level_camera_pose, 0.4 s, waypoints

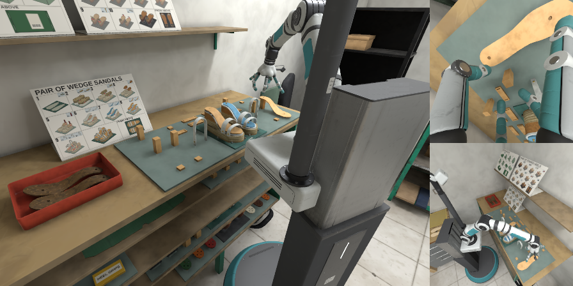R 292 390 1308, -9 99 13, -66 4 -75, 66, tips 0 -41 146, 111 -36 131, 24 34 147, -24 33 147, -113 -36 129. Base. Camera 543, 1 51 86, 100 -2 0
R573597577491599513434504425066t500500500i500500500m500500500r500500500l500500500 B500500500

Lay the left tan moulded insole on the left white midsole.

R582602585492599514434505425067t500499500i502500499m501500500
